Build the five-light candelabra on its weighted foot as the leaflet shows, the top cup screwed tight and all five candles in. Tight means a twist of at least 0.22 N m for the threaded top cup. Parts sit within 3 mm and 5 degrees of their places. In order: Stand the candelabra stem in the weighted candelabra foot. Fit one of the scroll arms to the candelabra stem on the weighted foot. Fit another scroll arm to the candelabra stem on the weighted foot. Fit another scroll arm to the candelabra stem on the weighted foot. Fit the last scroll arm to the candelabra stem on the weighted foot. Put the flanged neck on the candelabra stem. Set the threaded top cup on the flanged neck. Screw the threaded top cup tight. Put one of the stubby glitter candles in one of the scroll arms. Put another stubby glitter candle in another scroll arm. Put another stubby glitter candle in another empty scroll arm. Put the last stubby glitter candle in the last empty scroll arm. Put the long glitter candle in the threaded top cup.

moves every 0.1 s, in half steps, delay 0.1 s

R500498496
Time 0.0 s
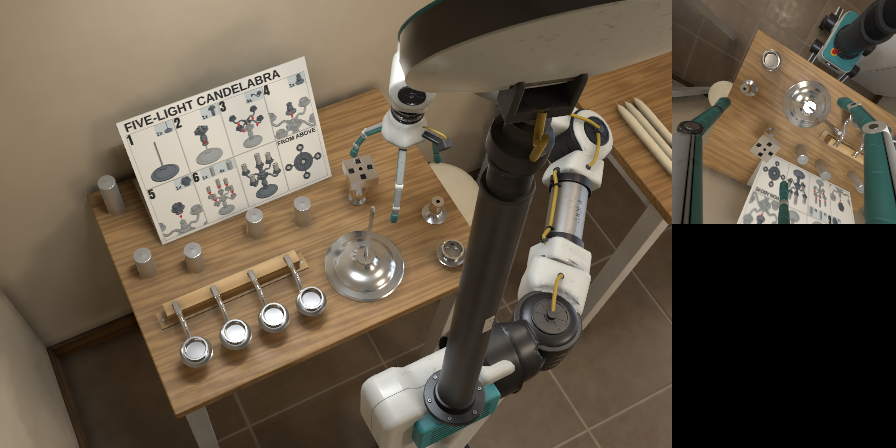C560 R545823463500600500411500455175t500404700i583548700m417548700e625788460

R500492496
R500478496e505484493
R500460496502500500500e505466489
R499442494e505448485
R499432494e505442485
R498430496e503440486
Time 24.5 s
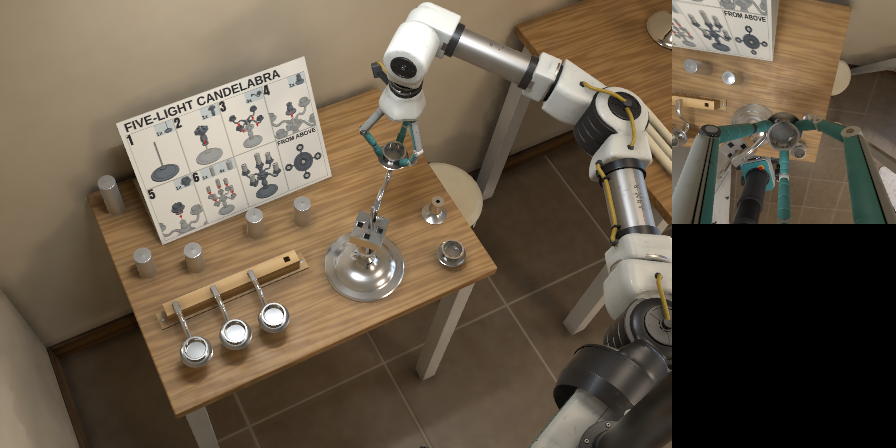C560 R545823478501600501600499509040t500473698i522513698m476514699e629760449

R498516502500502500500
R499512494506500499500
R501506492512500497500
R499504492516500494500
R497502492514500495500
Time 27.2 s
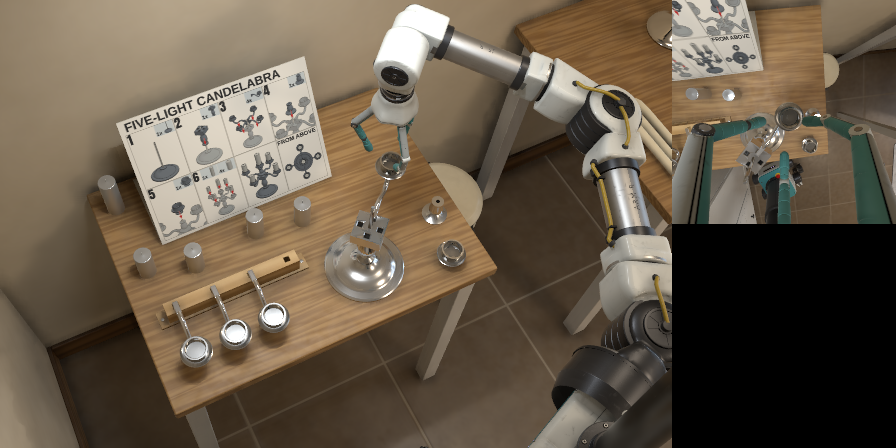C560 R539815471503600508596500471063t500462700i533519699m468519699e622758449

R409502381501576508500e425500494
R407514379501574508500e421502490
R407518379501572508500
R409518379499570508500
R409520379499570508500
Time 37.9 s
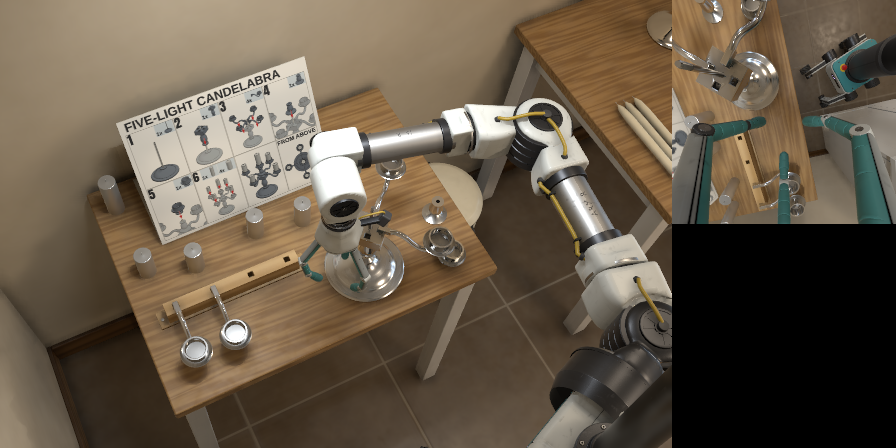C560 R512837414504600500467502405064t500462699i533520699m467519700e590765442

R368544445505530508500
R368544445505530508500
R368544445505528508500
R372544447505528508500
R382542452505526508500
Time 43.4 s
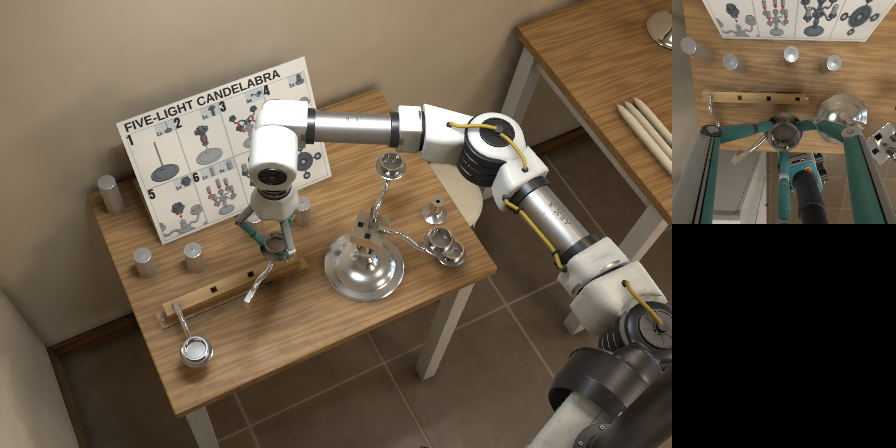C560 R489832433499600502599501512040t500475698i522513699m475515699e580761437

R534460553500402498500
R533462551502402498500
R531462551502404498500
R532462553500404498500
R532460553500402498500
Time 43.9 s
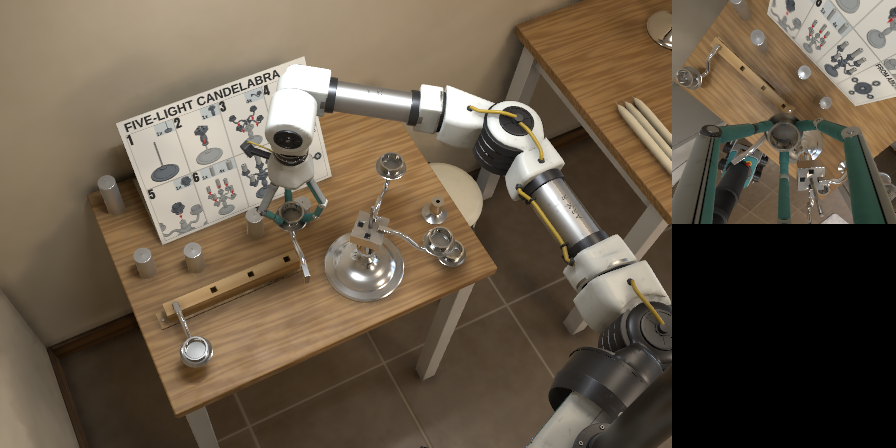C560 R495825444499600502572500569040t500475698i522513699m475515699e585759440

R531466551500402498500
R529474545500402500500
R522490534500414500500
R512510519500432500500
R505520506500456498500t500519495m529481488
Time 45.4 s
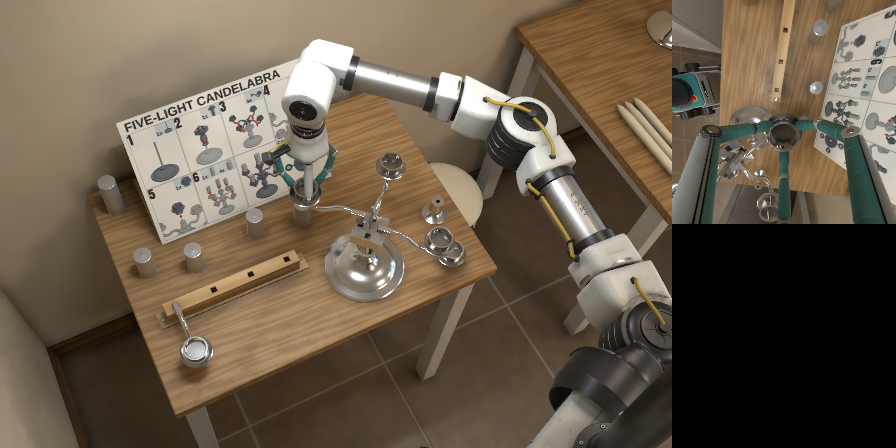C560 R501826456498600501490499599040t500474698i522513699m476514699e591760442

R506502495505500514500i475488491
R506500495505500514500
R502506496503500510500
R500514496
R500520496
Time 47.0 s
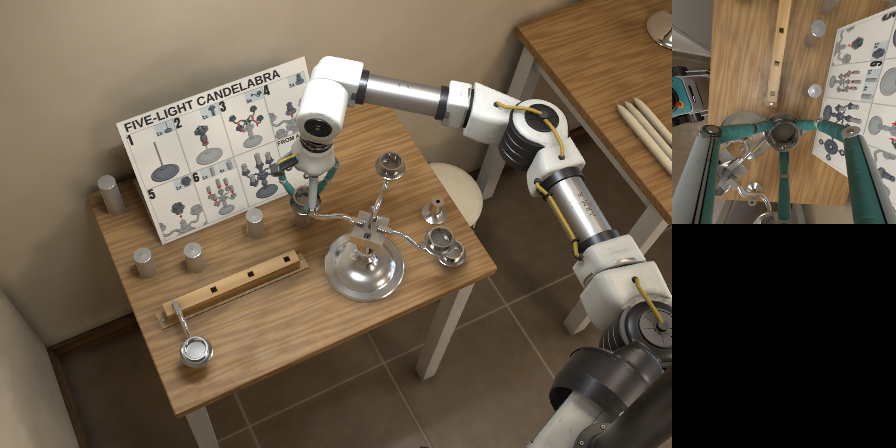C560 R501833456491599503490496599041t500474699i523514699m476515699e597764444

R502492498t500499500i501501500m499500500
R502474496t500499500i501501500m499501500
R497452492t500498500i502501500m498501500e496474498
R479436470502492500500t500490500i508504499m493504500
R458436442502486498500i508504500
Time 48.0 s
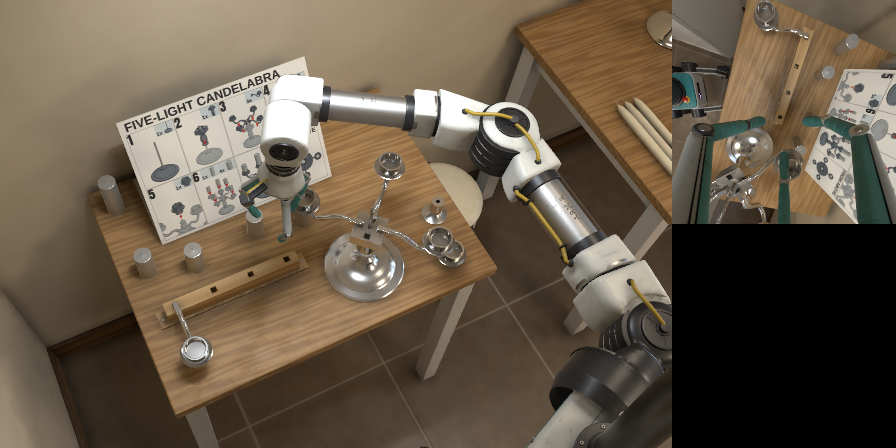C560 R486826436493600504472494596064t500462700i533520700m467519699e582758438

R406550371504468496500
R406548373504468496500
R406548373504468496500
R406548373502468496500
R407550375502468496500
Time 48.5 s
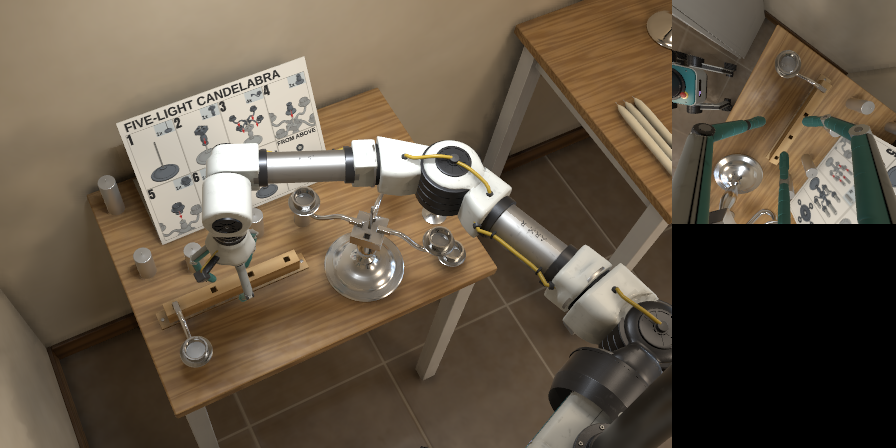C560 R464838406496600505448494585064t500462700i533520700m467519699e555764417

R414562384502470498500
R425574399502474498500
R449576431502482500500
R472570463502490500500
R489546487
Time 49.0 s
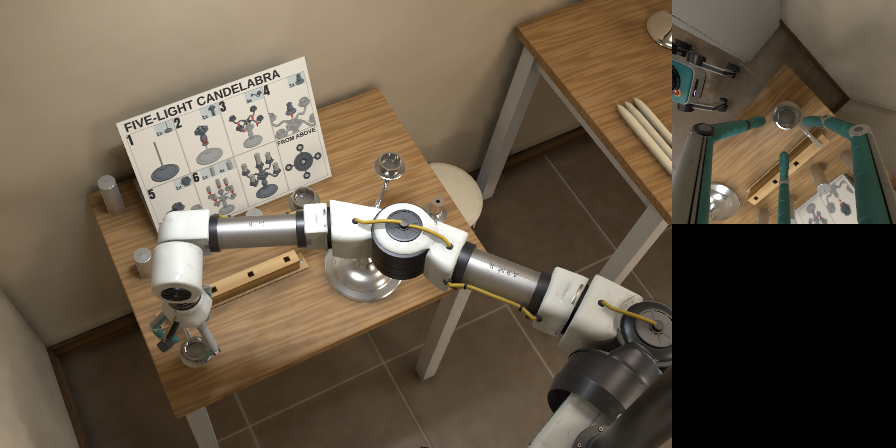C560 R450852388498600505434495575064t500462700i533520700m467519699e541771397

R498522496
hold
hold
hold
hold
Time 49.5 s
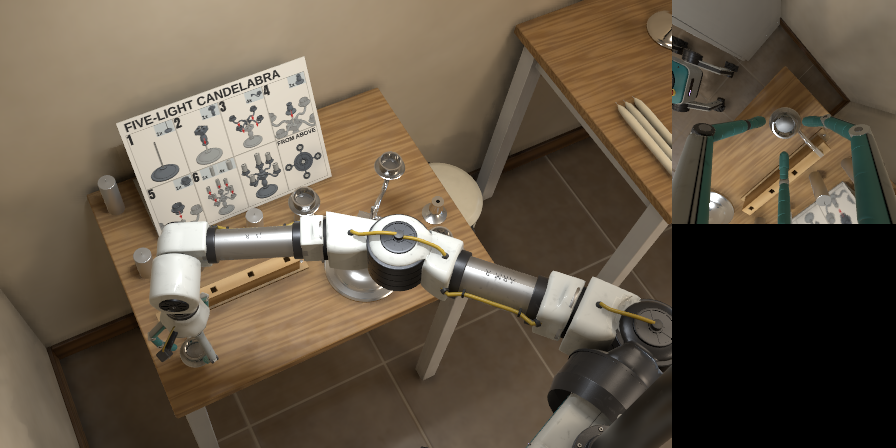C560 R449856387498600505434495575064t500462700i533520700m467519699e540774393

hold
hold
R502498500
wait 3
R502520498
R502542500
R500556500
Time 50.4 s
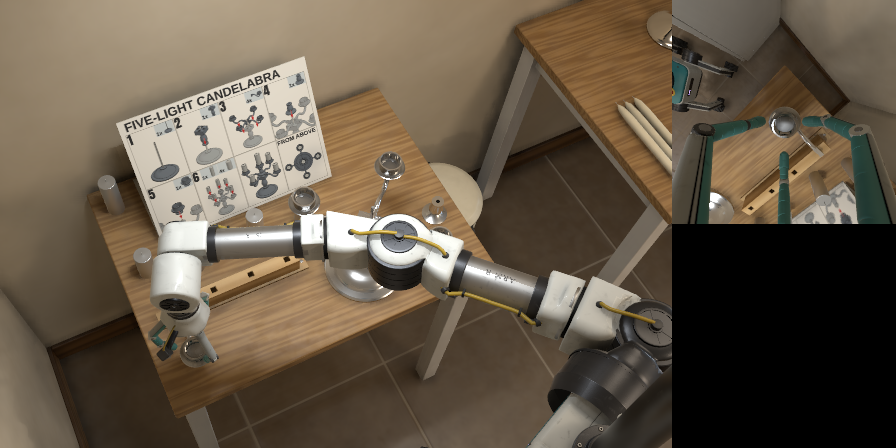C560 R449858387498600505434495575064t500462700i533520700m467519699e540775393

R500554500
R500536500
R502518498
hold
hold
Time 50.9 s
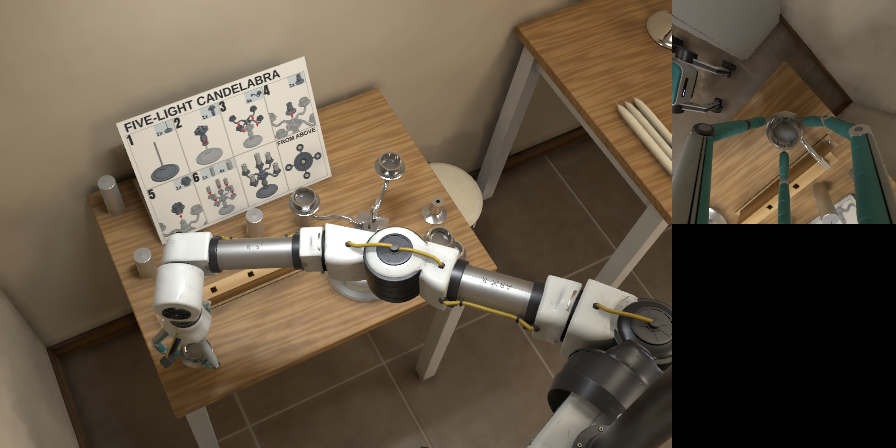C560 R449867388498600505434495575064t500462700i533520700m467519699e539779391

hold
Rt500503500i498498500m502499500
Rt500509500i493495500m507496500
Rt500512500i490494500m510494500
Rt500513500i489494500m510494500
Rt500506500i490494500m510494500
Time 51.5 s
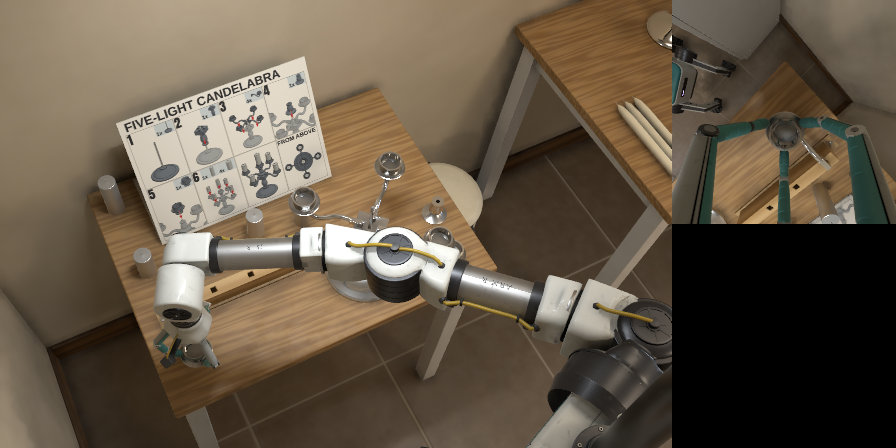C560 R449867388498600505434494575045t500472700i526515700m475515699e539779391

Rt500504498i492496497m507496498
Rt500513495i482490493m517490494
Rt500521492i472484488m527485489
R502494496
R502478496
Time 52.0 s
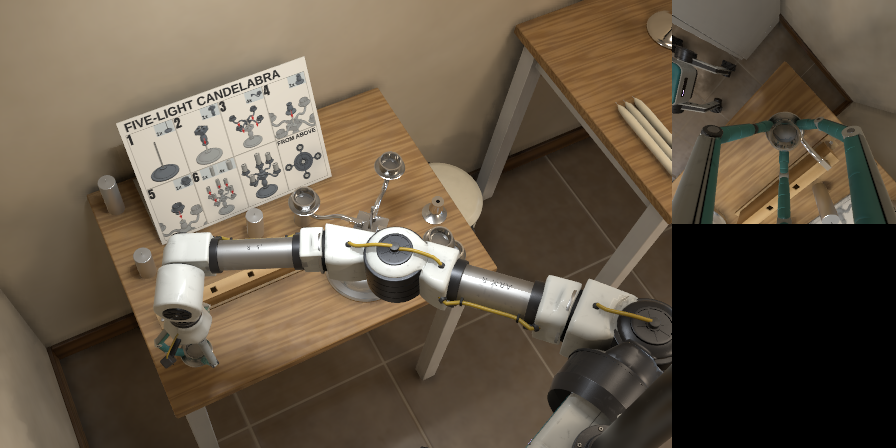C560 R449867388498600506434494575040t500476698i524514699m477514699e539779391

R504458496m526484490
R506442495t500518495
R514432497500502500500
R541430506498510500500
R572428519498520500500
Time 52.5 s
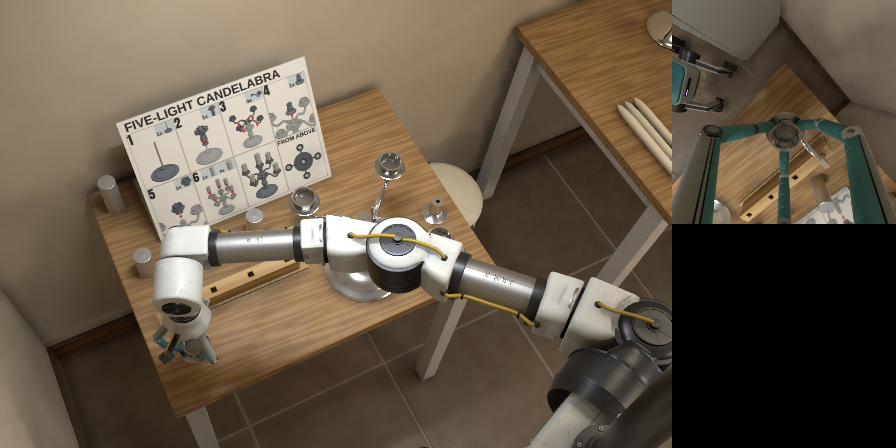C560 R450859387498600506434494575040t500476698i523514699m477514699e540775394

R602430532498530500500
R618430536498534500500m527485489
R625432539496536498500
R627432539496538498500
R627434539496538498500
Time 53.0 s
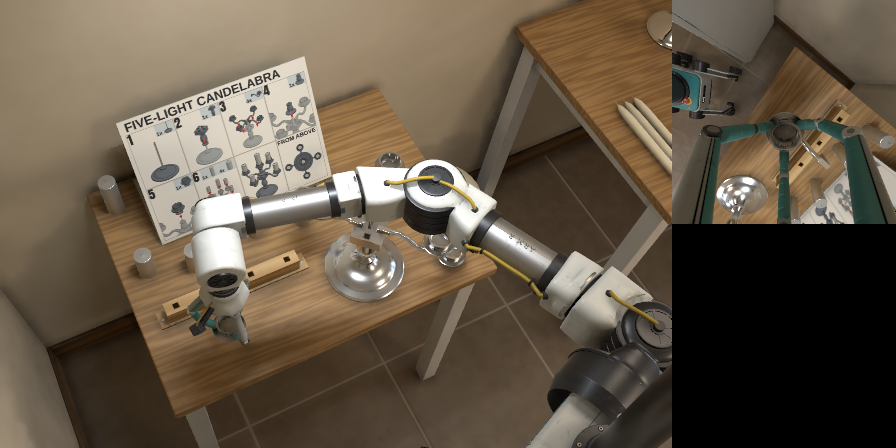C560 R472844395498600504452495588039t500476698i524514699m477514699e560766423

R626434537498538498500
R626434537498538496500
R624434537496538496500
R624434537496538496500
R624434537498538496500
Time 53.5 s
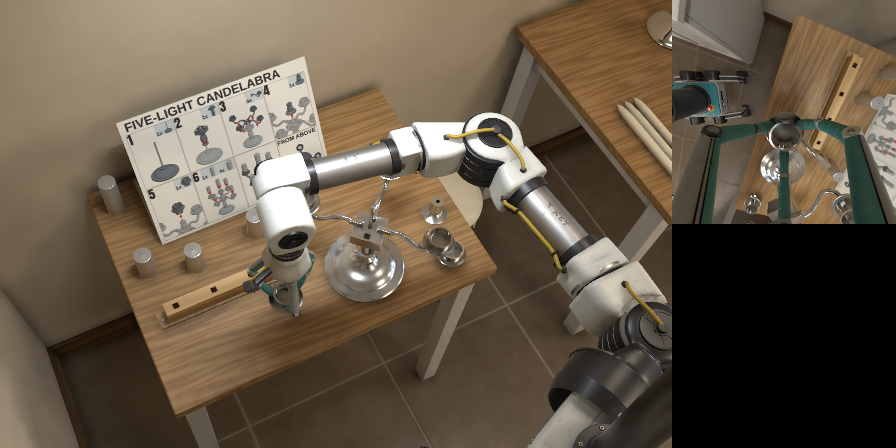C560 R499830404499600503478497597039t500476698i524514699m477514699e584760439

R620436536498538498500
R614444532498534496500
R585474525498526498500
R556504516500516496500
R525518505500508498500
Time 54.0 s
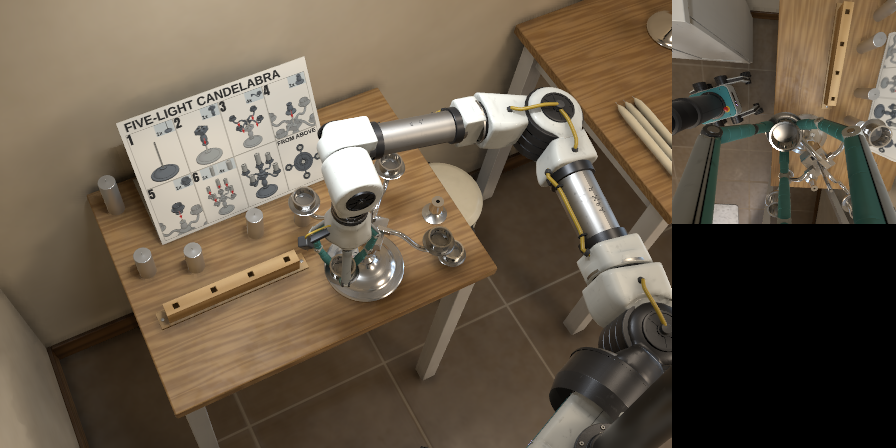C560 R522820412499600501502499600039t500476698i524514699m477514699e604757446

hold
R502502496
hold
hold
Rt500517495i472485489m528485489
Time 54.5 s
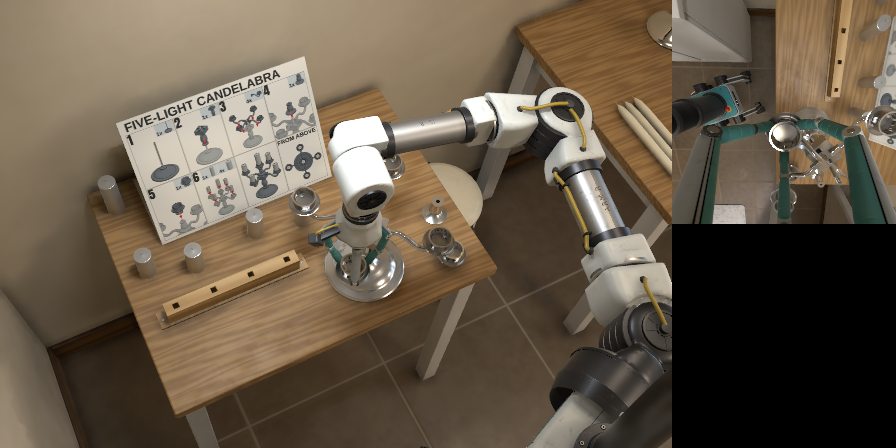C560 R524822412500600501504499600039t500476698i524514699m477514699e605758446

R500502496502502498500
R497510494
R497518492502504500500
R497520494502502500500
R500516496498502500500
R500510500492500503500
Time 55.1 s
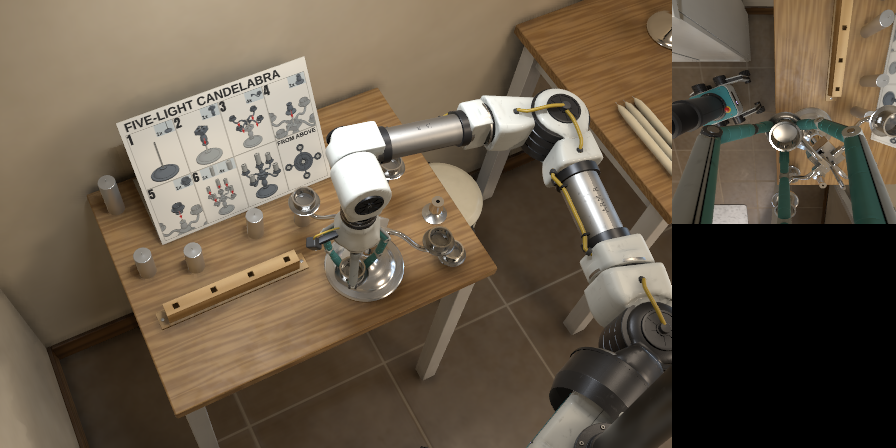C560 R524826412501600502506498600039t500476698i524514699m477514699e604759446

R500506502488500505500
R502502502486500505500
R502504500488500505500
R502510498e514508503
R500518496
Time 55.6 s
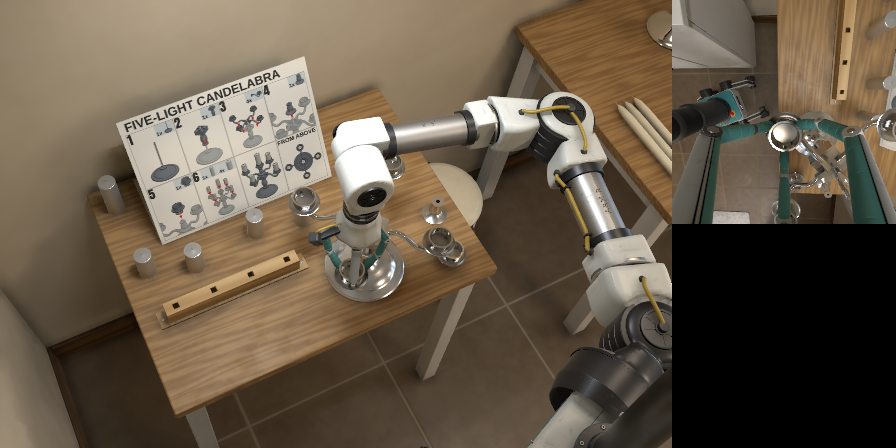C560 R524827412498600494506506600039t500475698i524513699m478514699e607762447

R499522494
R499522494
R499520494500500500500
R500512496
R500506496
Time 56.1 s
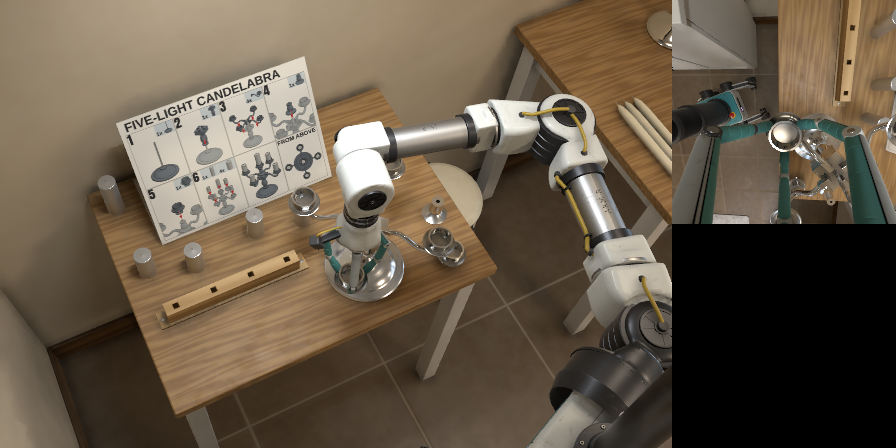C560 R524832412498600493506507600040t500475698i524514699m478514699e608764447

R500500496500500500500t500517496i471486490
hold
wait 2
Rt500509498i485493496m514493496
Rt500500499i500500501m500500501
Rt500499500i501500500m499500500
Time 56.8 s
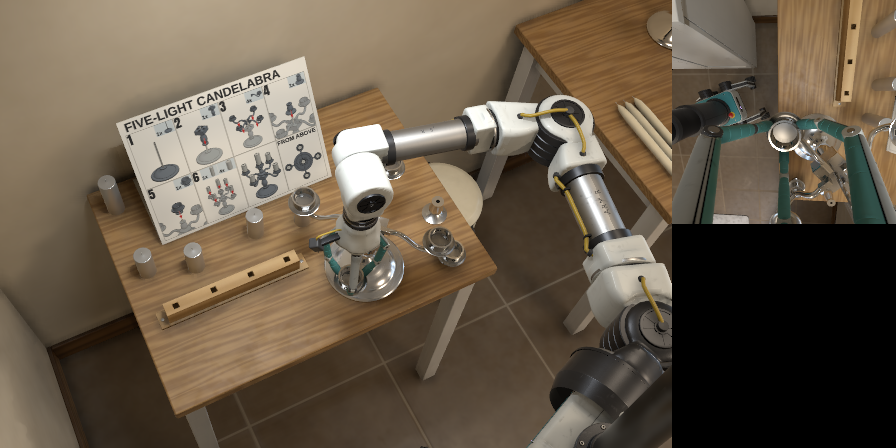C560 R524833412498600494506506600040t500475699i524513699m477513699e608764447

R502494496t500499500i501501500m499501500
R502474498t500498500i501501499m499501499
R502450500t500498500i502501500m498501500
R511418513502498500500t500491500i507504500m493504500
R525400530t500490500m492504500
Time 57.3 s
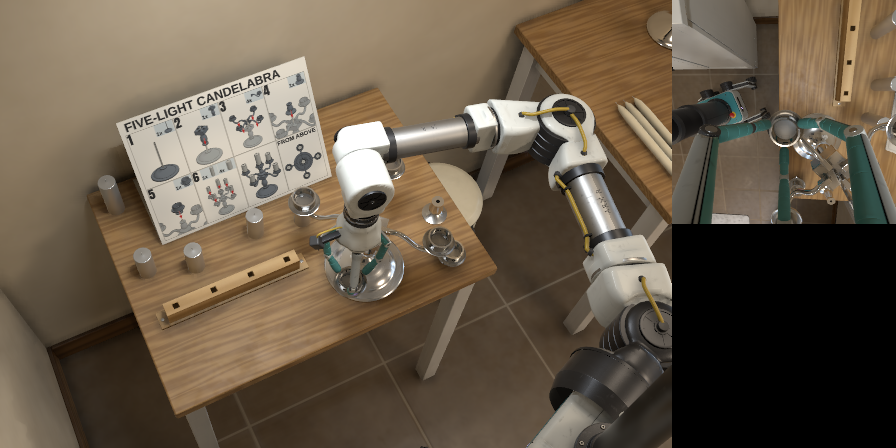C560 R524830412498600493506507600046t500471699i527515699m475515699e608763447

R550406559502494500500t500493500m494503500
R572426589502490500500m497501501
R590458609504486498500i500501500e609490507
R597482621504486498500i500501500e615498502
R599498622504486498500e608502497
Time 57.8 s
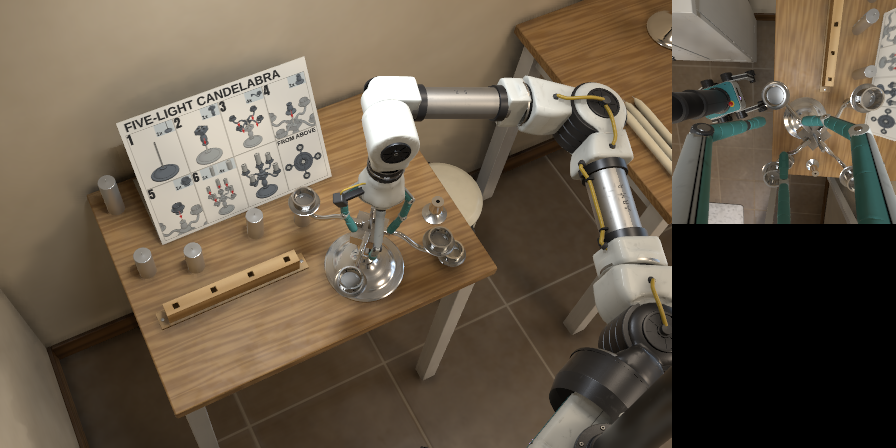C560 R536813429498600495499505600063t500462699i533519699m467519700e626756449

R599506622504486498500
R601512622504486500500
R599518620506486499500
R597534619506486499500
R590552611506488497500
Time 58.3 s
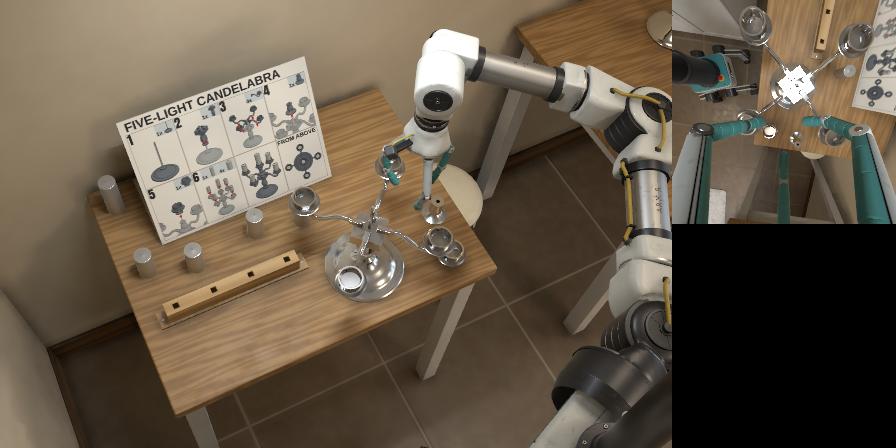C560 R555815453499600497490503599064t500462699i533519699m467519700e643758448

R581580598504488498500
R569606585504490498500
R555626565504492500500
R541640550504494500500
R527644531
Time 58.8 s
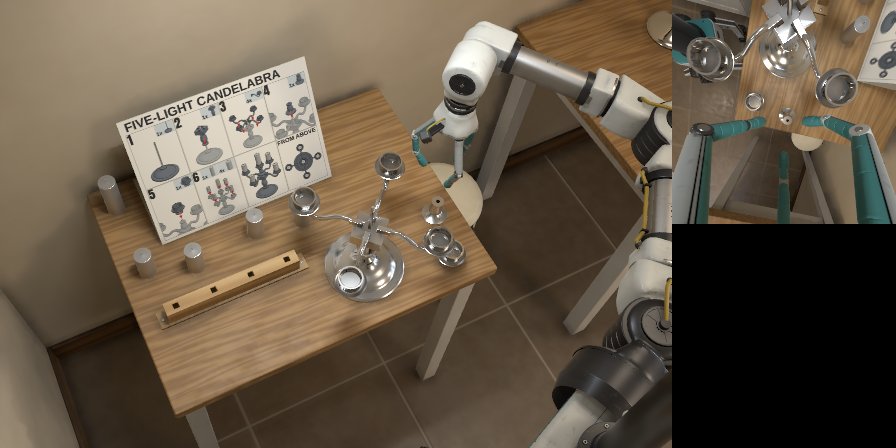C560 R572833475500600499482501598064t500462699i533519699m467519700e655764445

R518642520e500532500
R511620509e498528500
R506590503
R502550498
hold
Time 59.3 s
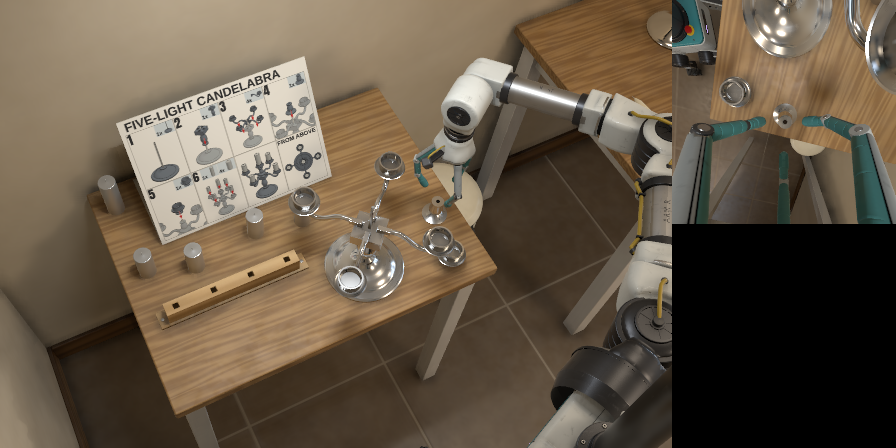C560 R576862480501600500480501598064t500462699i533519699m467519700e656772445

hold
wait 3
R500498498
Rt500504501i496497500m505498500
hold
R500510496t500505500i496498500m504498500
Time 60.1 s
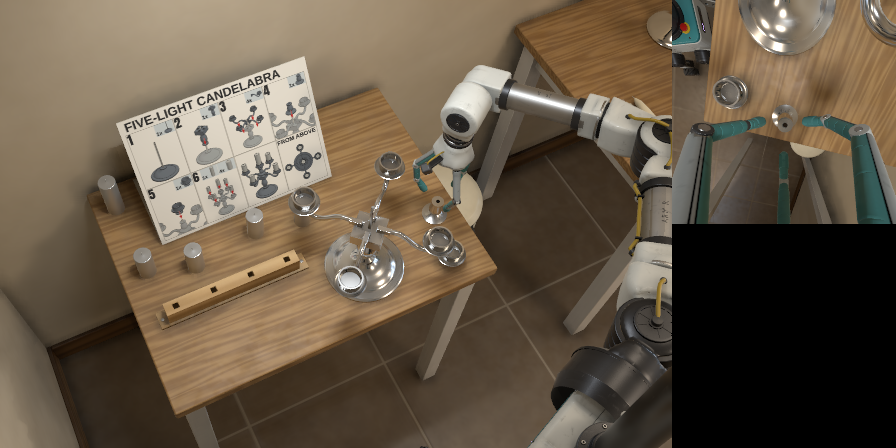C560 R576864480500600500480500598062t500463699i532519699m468518700e656772445

R500528496t500504499i495497499m506497499
R500546496t500511498i486492497m514492497
R500556498t500500501i500500501m499500500
R500558498t500497501i504503501m495502501
R502556498
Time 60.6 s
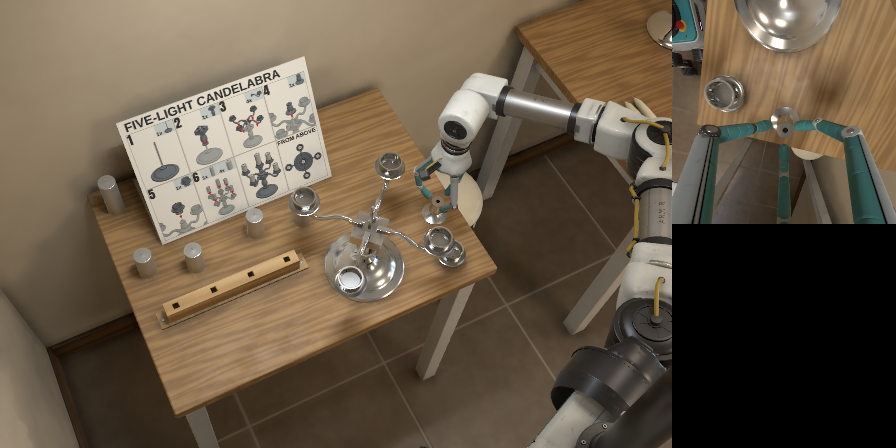C560 R576872480500600500480500598042t500471699i523513699m477513699e654775445

R502544496
Ri501500500
R500508496
hold
hold
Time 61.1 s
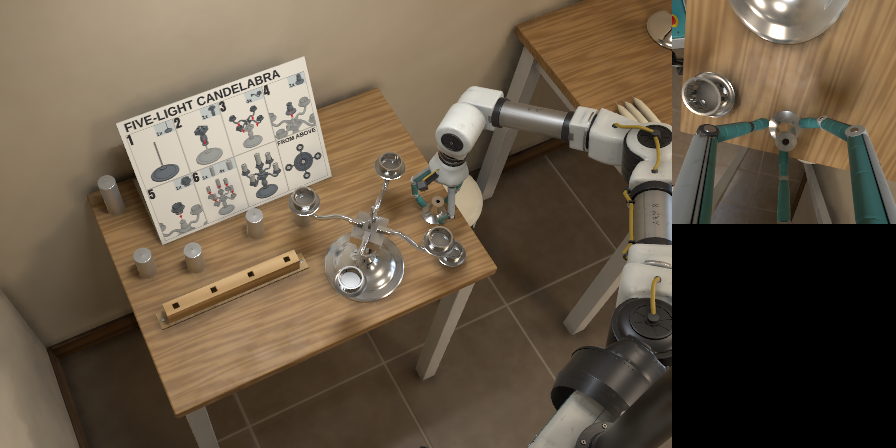C560 R576879480500600500480500598052t500468700i528516699m472516700e653777445

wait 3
R498496496
hold
hold
Rt500506500i495497500m505497500
Rt500512500i490495500m510495500
Rt500513500i490494500m511494500
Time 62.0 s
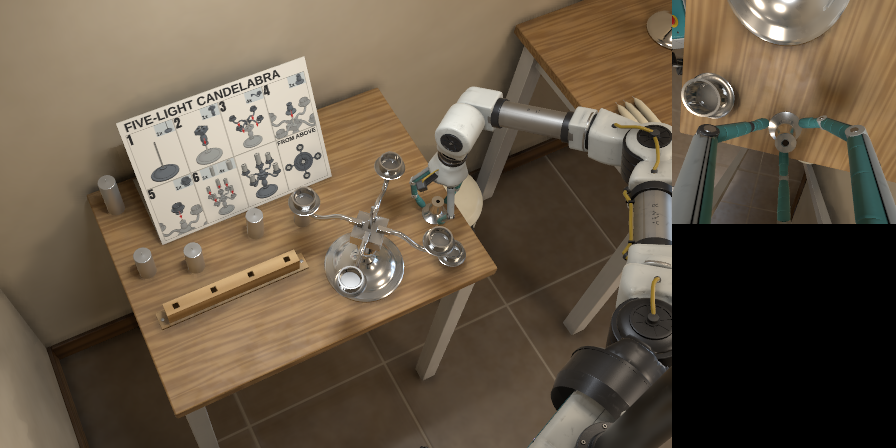C560 R575880480500600500480500598049t500469700i527516699m473515700e652777445

Rt500513500i490494500m511494500
Rt500506500i499499500m509495500
Rt500503498i495497498m505497498
Rt500508496i488493495m511494495
Rt500512495i483490494m515491493
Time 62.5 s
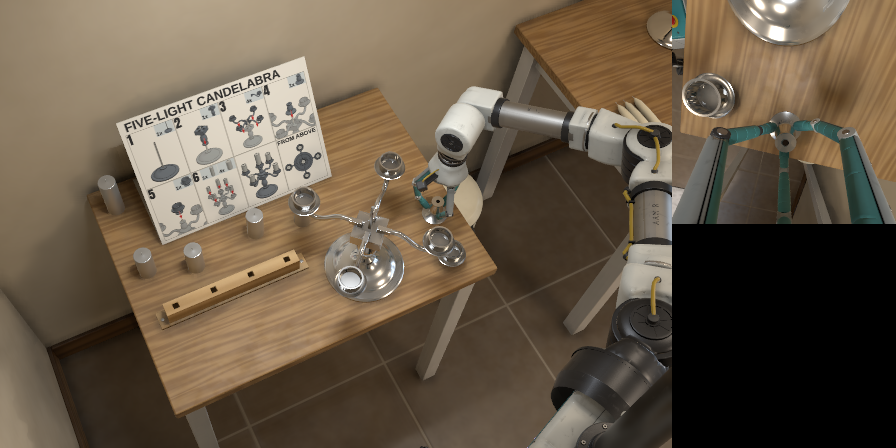C560 R575879480500600500480500598028t500481700i520511700m483510701e653777445

R500482498t500510497i487493496m512493495
R500454498i487493496
R500416498m512492495
R500380496t500510497i486493495
R497358494t500511497i484492495m514491495
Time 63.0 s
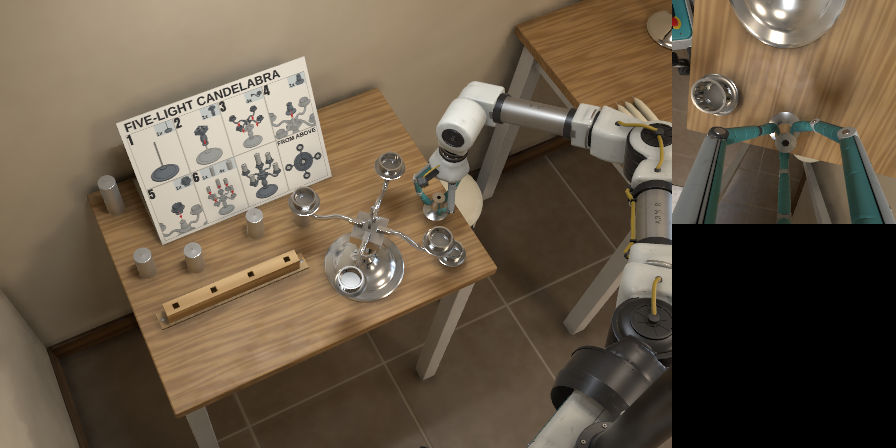C560 R575874480500600500480500598026t500482699i518510699m484510699e654776445

R495346492t500513496i482491494m516490494
R484346484i482490494m517490494e500458502
R471350473e488456505
R453358457
R436370444
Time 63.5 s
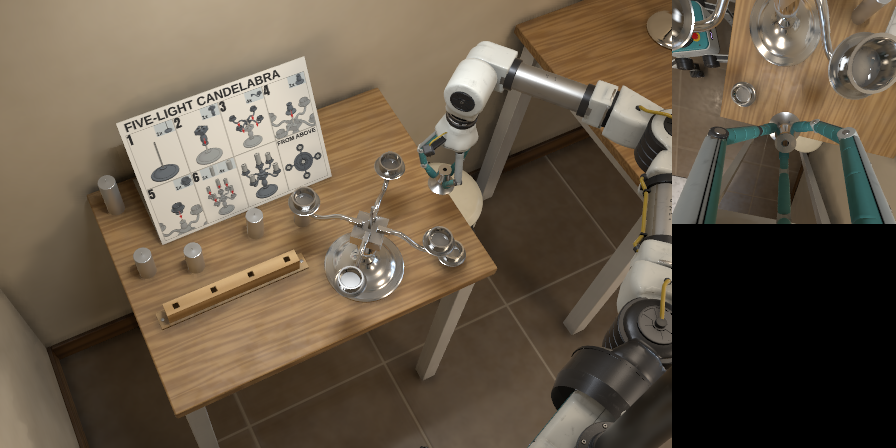C560 R572840477500600500480500598026t500482699i518511699m483510699e655765445

R421384432
R410398423
R403412416
R396426410
R392438407e403470510
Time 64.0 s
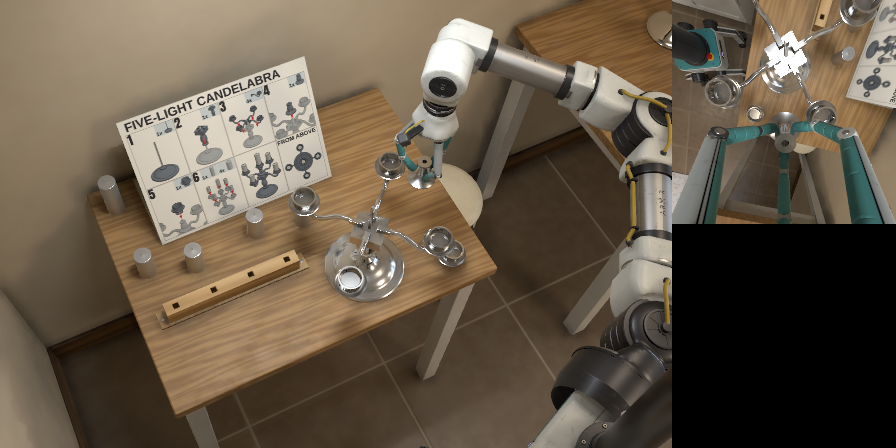C560 R557819464500600500480500598026t500482699i518511699m483510699e643760448

R390448405e398470506
R407468419
R434500441
R464518465
R484518484
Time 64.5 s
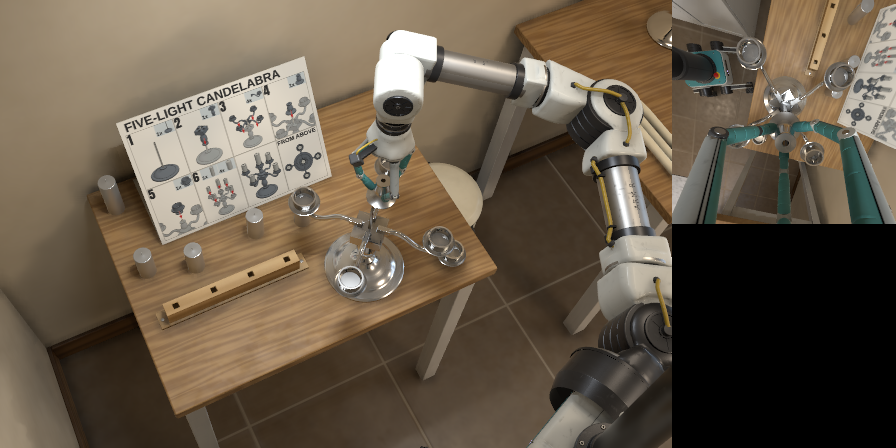C560 R535811446501600500480500598026t500482699i518511699m483510699e622755449

hold
hold
hold
hold
R502508496502500502500
R502518496
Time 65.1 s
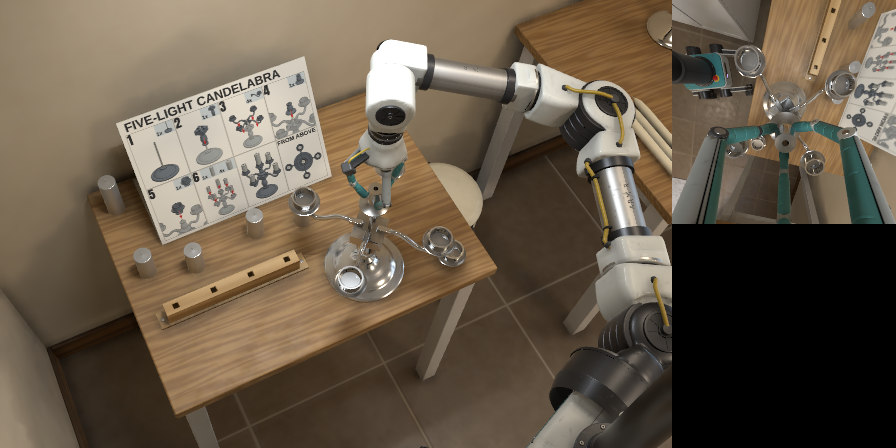C560 R534813445500600500480500598026t500482699i518511699m483510699e622756449

R502526496
R502526496500500502500
R500516496
hold
hold
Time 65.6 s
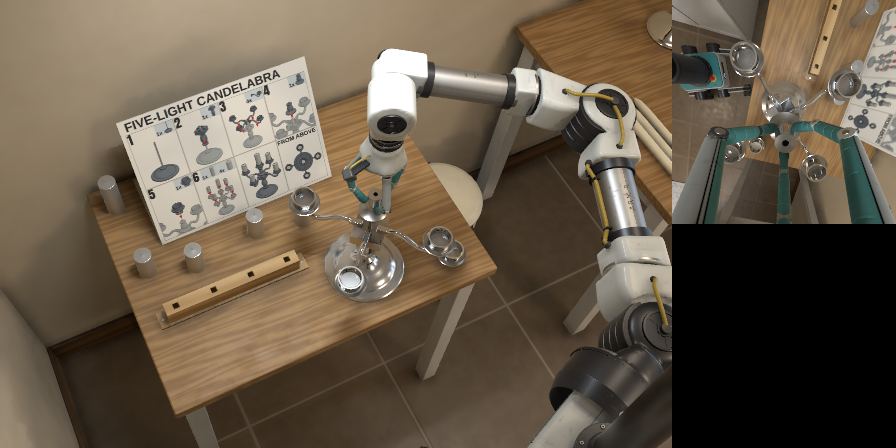C560 R534819445499600501480499598026t500482699i518511699m483510699e623758449

hold
R500520498
R500542498502500500500
R502560498
R500562498
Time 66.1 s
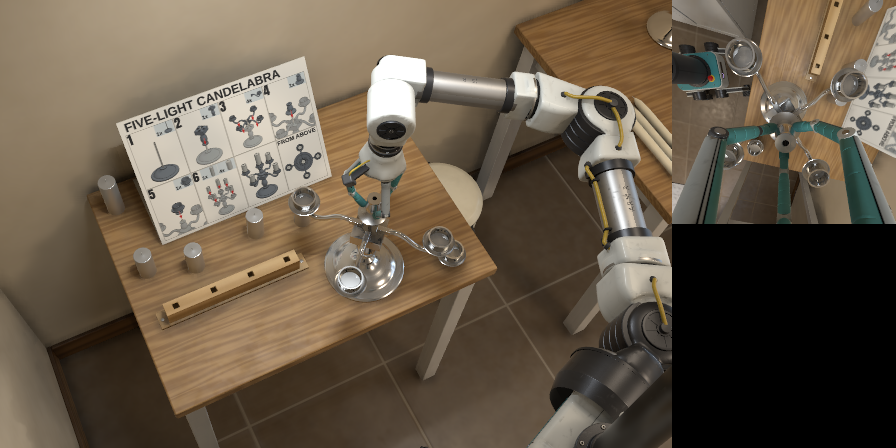C560 R534823445499600501480499598026t500482699i518511699m483510699e623759449

R502554496
R500542496
R502524496
hold
hold
